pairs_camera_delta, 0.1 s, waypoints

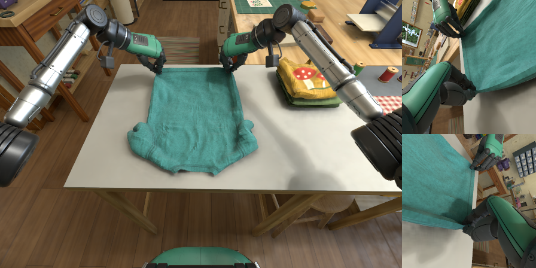R 95 -217 617, -3 29 96, -98 -22 4, 0, tips 14 39 124, 21 49 125, 4 50 126, -12 47 122, -28 49 109. L -146 -213 616, 3 29 96, -98 21 -4, 0, tips 15 -43 124, 21 -53 126, 3 -48 126, -13 -47 122, -28 -49 109. Base. Head 0 46. Camera 1282, 0 -60 -80

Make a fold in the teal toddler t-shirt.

R: position x=+0 y=-1 z=+20 rotation rx=-0.4 ry=+0.1 rz=+0.1 grip=+1 thumb thumb_x=+8 thumb_y=+43 thumb_z=-26 index index_x=-3 index_y=-25 index_z=-14 middle middle_x=+0 middle_y=-15 middle_z=-8 ring ring_x=+0 ring_y=+0 ring_z=+0 little little_x=+0 little_y=+1 little_z=+1 | L: position x=+0 y=-3 z=+20 rotation rx=-2.0 ry=+0.1 rz=-0.1 thumb thumb_x=+6 thumb_y=-41 thumb_z=-26 index index_x=-3 index_y=+26 index_z=-13 middle middle_x=+3 middle_y=+13 middle_z=-7 ring ring_x=+0 ring_y=+0 ring_z=+0 little little_x=+0 little_y=+0 little_z=+0 | base forward=+0 left=-1 turn_left=+0.1 | head pan=+0.7 tilt=-0.1
